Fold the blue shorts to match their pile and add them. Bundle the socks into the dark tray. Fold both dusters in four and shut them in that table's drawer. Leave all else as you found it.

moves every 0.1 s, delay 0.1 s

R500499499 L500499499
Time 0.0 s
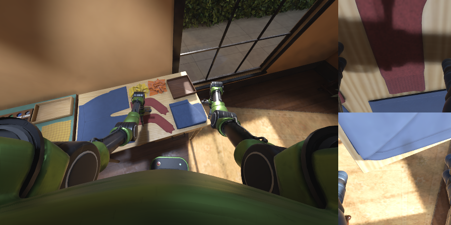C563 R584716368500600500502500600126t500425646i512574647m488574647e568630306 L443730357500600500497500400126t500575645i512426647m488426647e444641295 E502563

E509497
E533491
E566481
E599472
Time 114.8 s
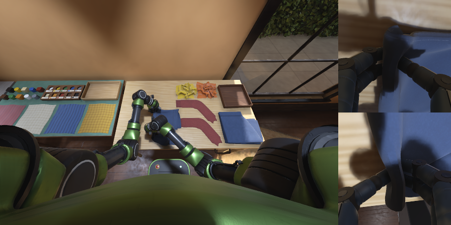C561 R471704318503600506600497500003t500491641i512511644m488512644e547652255 L471704365503600504600497500002t500508642i512489644m488489644e446648277 E500562

R507462498505500503500 L507462499504500503500
R508462499505500501500 L507462499504500501500
R509462498505500500500 L509462499504500500500
R510462498505500500500 L511462499504500500500
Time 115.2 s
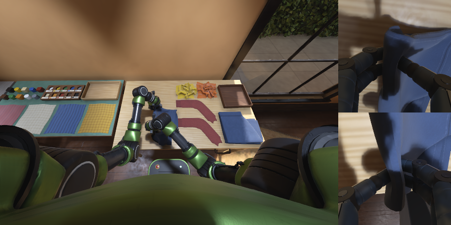C561 R473691318500599511600500500003t500491641i512511645m488512644e551653252 L473691365500600509600500500002t500508642i512489644m488489644e447649275 E500562

R512463498505499500500 L512462498504500500500
R513463498505500500500t500522487 L513462498505500500500
R514464499505500499500i500479490 L514464499505500500500
R512469499504500499500 L512469499504500500500
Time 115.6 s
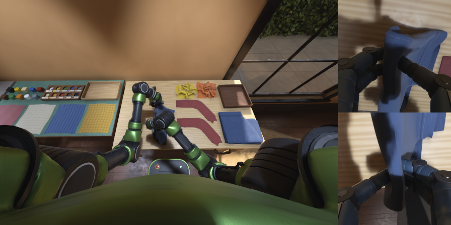C561 R477679318500599517600500500003t500491641i512511645m488512644e552653251 L477678365500599514600500500002t500508642i512489644m488489644e448649275 E500562

R510476499503500500500 L510476499503500500500
R506485499502500500500 L506485499m500519491
hold
hold
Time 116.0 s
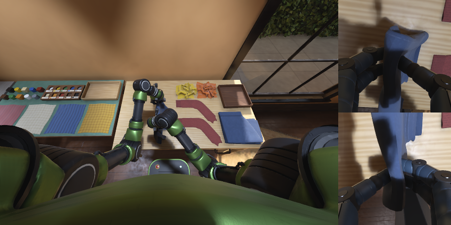C561 R480671318500598520600500500003t500491641i512511645m488512644e552653250 L480671365500598517600500500002t500508642i512489644m488489644e449648276 E500562

hold
hold
hold
R501496499 L501496499
R501490499e500491500 L501490499e500491500
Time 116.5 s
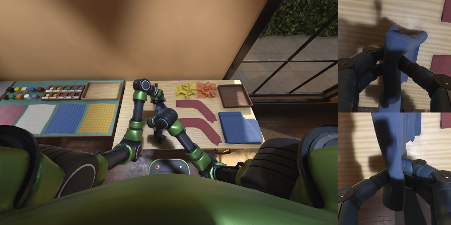C561 R480671318500598520600500500003t500491641i512511645m488512644e552653250 L480671365500599517600500500002t500508642i512489644m488489644e450648276 E500562

R500482499e500482500 L501482499e500482500
R500474498e500475500 L500474499e500475500
R500468498e498473502 L500468498e500473502
R500467498e498473502 L500467499e500473502
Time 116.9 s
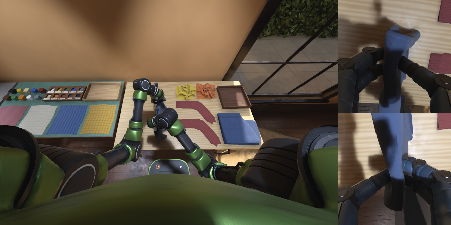C562 R480670318500598520600500500003t500491641i512511645m488512644e552654250 L480670365500599517600500500002t500508642i512489644m488489644e450649276 E500562

R500469499e499473502 L500470499e500473502
R500473499e500474500 L500473499e500473501
R500472499e500474500 L500473499e500474501
R500473499e500474500 L500473499e500474500
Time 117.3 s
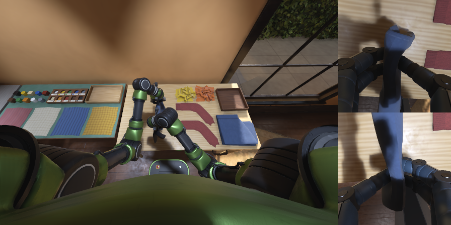C561 R480669318500598520600500500003t500491641i512511645m488512644e552654251 L480669365500598517600500500002t500508642i512489644m488489644e450649277 E500562

R500473499e500474500 L501473499e500474500
R500474499e500474500 L501473499e500474500
R501474499e500474500 L500474499e500474500
R501476498e501474499 L500476499e500474499
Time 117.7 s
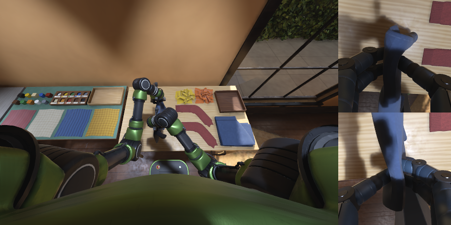C561 R480669318500598520600500500003t500491641i512511645m488512644e552654251 L480669365500598517600500500002t500508642i512489644m488489644e450649277 E500562

R501481498e502476498 L500482499e499477498
Re502484498 Le499485498
hold
hold
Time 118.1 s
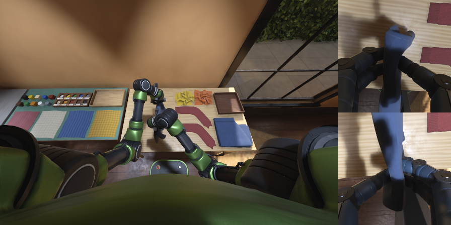C561 R481671318500598520600500500003t500491641i512511645m488512644e552653250 L480671365500599517600500500002t500508642i512489644m488489644e450648276 E500562

hold
hold
hold
hold
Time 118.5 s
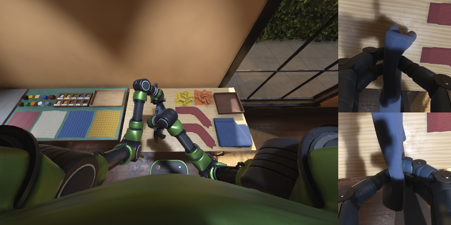C562 R481671318500598520600500500003t500491641i512511645m488512644e552653250 L480671365500599517600500500002t500508642i512489644m488489644e450648276 E500562

R504499502501498499500 L500498502501498499500
R508499506502496497500 L500498506501495497500
R514499513503493495500 L499498512502492496500
R518498517504491493500 L498499516502490495500
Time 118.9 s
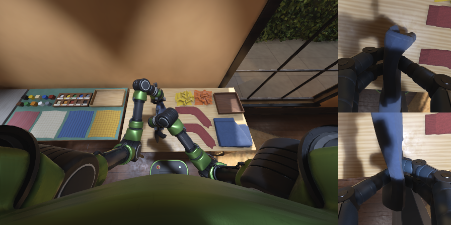C561 R482671320502598522600498503003t500491641i512511645m488512644e552653251 L480671366501598518600498503002t500508642i512489644m488489644e449648276 E500562

R521498520505490492500 L498499518502489495500
R522498521505489491500 L499499518503489495500
R522499522505489491500 L499499517503489495500
R522499522505489491500 L499498517503488494500
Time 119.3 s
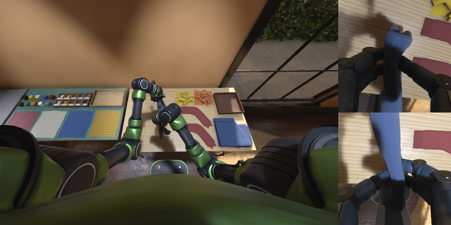C562 R489671327508596527598488515003t500491641i512511645m488512644e551653253 L480671373504598520598492516002t500508642i512489644m488489644e449648278 E500562

R522499523505489491500 L499498516503488494500
R522499523505489491500 L500498516503488494500
R522499524505489491500m500479490 L500499515503488495500
R521499524505489492500 L500499515503488495500
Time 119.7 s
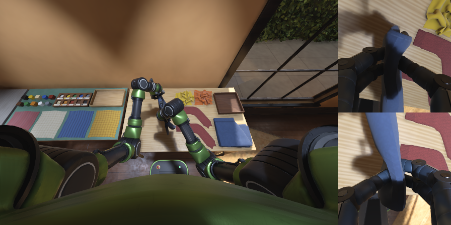C562 R497671336514593534594477526003t500491641i512511645m488512644e549652256 L479671379508597524594485529002t500508642i512489644m488490644e449647279 E500562

R521498525505489492500 L500499514503488494500
R521499525505489491500 L500499514503488494500
R521499526505490491500 L500499513503488494500
R520499526505490491500 L500499513503489495500
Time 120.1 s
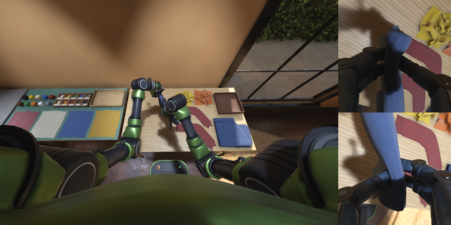C562 R504671345518589541587466537003t500491641i512511645m488512645e548652259 L479671384511595528588478542002t500508642i512489644m488490644e448647279 E500562

R520499526505489491500 L501499512503489495500
R520499527505489491500 L502499512503488494500
R520498527504489491500 L502499511503488494500
R520499528504489492500 L503499511503488494500
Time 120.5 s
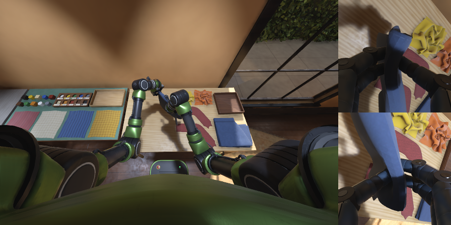C562 R511671355521585548577455545003t500492641i512511645m488512645e547651264 L480671389513594532580471553002t500508642i512489644m488490644e449647279 E500562

R519499528505489492500 L503498511503488495500
R519499529505489491500 L503498510503488495500
R518499528505489491500 L503498510503488494500
R518498529505489491500 L504499510503488494500
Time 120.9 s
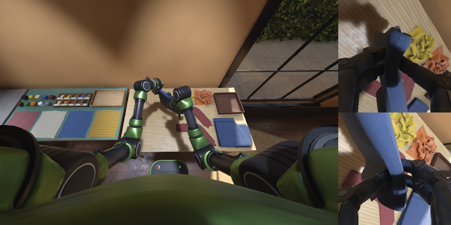C562 R518671365523580555566446552003t500492641i512511645m488512645e546650268 L481671393514592537569464563002t500508642i512489644m488490644e449647279 E500562

R517499529505489491500 L504499510503488494500
R517499530505490491500 L505499509502489495500
R516499530505490492500 L505498509502489495500
R516499529505490492500 L506498508503489495500
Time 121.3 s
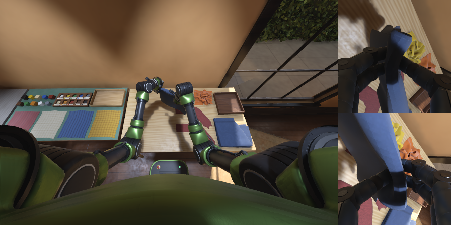C562 R524671376523574563553436556003t500492641i512511645m488512645e546649273 L482671397515590541558459570002t500508642i512489644m488490644e450647278 E500562

R513499525504491493500 L505498507503490495500
R510499519503493494500 L504499504502492496500
R506498511502495496500 L502499502
L501499500
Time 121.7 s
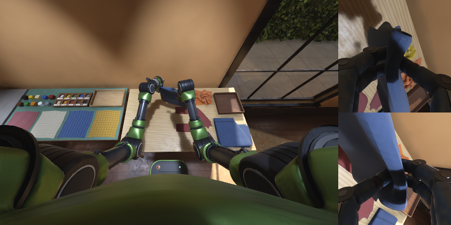C562 R528671385522570568542430558003t500492641i512511645m488512645e546647278 L484671400515588545547454575002t500508642i512489644m488490644e451647278 E500562

hold
hold
hold
hold
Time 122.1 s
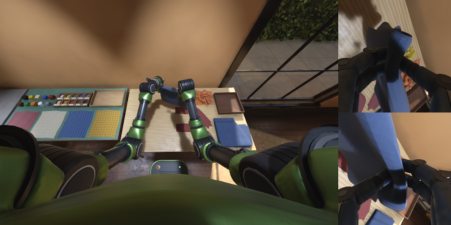C562 R528671386522569569540430558003t500492641i512511645m488512645e546647279 L484671400515588545546454576002t500508642i512489644m488490644e451647278 E500562

hold
R500499498 L499498498
hold
hold
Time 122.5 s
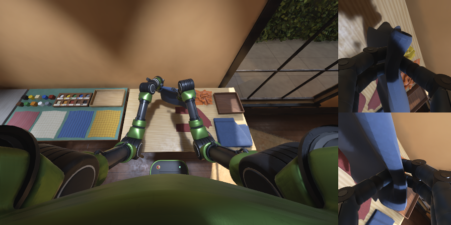C562 R528671386522569569540430558003t500492641i512511645m488512645e546647279 L484671400515588545546454576002t500508642i512489644m488490644e451647278 E500562

hold
hold
B500499500
B499496501
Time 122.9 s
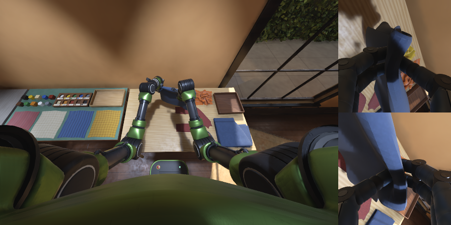C562 R528671385522569569540430558003t500492641i512511645m488512645e546647279 L484670400515588545546454576002t500508642i512489644m488490644e451647278 E500562

B497490502
B496484504
B495479505
B493474506
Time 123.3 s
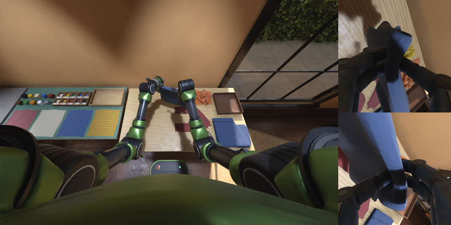C562 R529671385522569569540429558003t500492641i512511645m488512645e546647278 L484671400515588545546454576002t500508642i512489644m488490644e451647278 E500562

B491468508
B490463509
B489458510
B488454511
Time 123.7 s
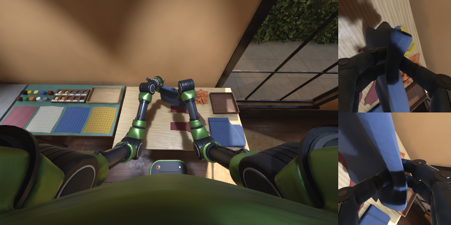C562 R528671385522569569540430558003t500492641i512511645m488512645e544647279 L484670400515588545546454576002t500508642i512489644m488490644e449647279 E500562

B487449512
B486445513
B486442514
B485440515
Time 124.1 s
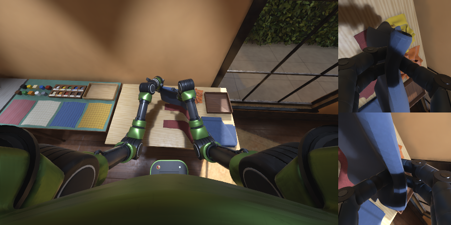C562 R528671385522569569540429558003t500492641i512511645m488512645e544647279 L484670400515588545546454576002t500508642i512489644m488490644e449647279 E500562

B484437515
B483434516
B483432516
B482431516
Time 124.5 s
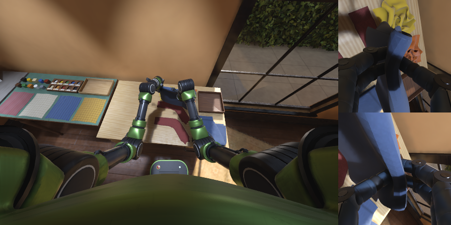C562 R528671385522569569540430558003t500492641i512511645m488512645e543647279 L484670400515588545546454576002t500508642i512489644m488490644e448647279 E500562

B482431517
B481426522
B479426522
B480428517
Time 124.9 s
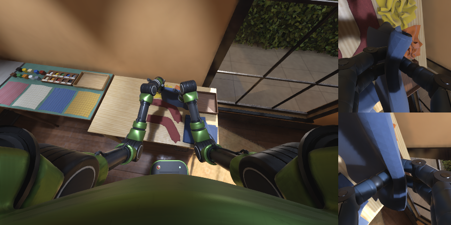C563 R534671378523570568539430559003t500492641i512511645m488512645e553648266 L490672393516588544546454576002t500508642i512489644m488490644e457648268 E500562

B482432513
B484435513
B484437511
B486440514
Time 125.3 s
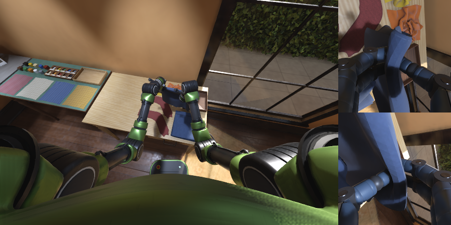C561 R536669386522568570540428558003t500492641i512511645m488512645e555649281 L492669400515587546546452575002t500508641i512489644m488490644e459649283 E500562

B488442514
B488441518
R497495484502500500500 B492439524
B491448517
